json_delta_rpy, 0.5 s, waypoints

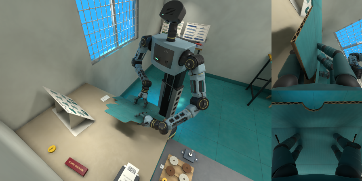R 308 -22 814, 52 21 -83, -34 94 3, 84, tips 19 -50 131, 19 50 131, -19 50 131, -19 -50 131. L 459 134 925, 27 -93 -24, -47 -35 81, 0, tips 19 6 130, 19 -7 131, -19 -6 130, -19 7 130. Base. Camera 811 593 1711, -44 -60 -67, -80 60 0

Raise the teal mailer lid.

{"right": {"position": {"x": 5.3, "y": 1.9, "z": -6.4}, "rotation": {"roll": -6.6, "pitch": 13.7, "yaw": -1.2}, "grip": 0.77, "thumb": {"thumb_x": 0.6, "thumb_y": 0.0, "thumb_z": 0.0}, "index": {"index_x": 0.0, "index_y": 1.8, "index_z": 1.0}, "middle": {"middle_x": 0.0, "middle_y": 0.2, "middle_z": 0.1}, "ring": {"ring_x": 0.0, "ring_y": -1.0, "ring_z": 0.0}}, "left": {"position": {"x": -2.4, "y": 1.1, "z": -6.5}, "rotation": {"roll": 3.6, "pitch": -11.5, "yaw": -0.4}, "thumb": {"thumb_x": 0.0, "thumb_y": -20.9, "thumb_z": -12.8}, "index": {"index_x": 0.0, "index_y": 33.8, "index_z": -25.1}, "middle": {"middle_x": 0.0, "middle_y": 31.2, "middle_z": -23.1}, "ring": {"ring_x": 0.0, "ring_y": -32.4, "ring_z": -23.8}}, "base": {"forward": 0.0, "left": 0.1, "turn_left": 0.0}}
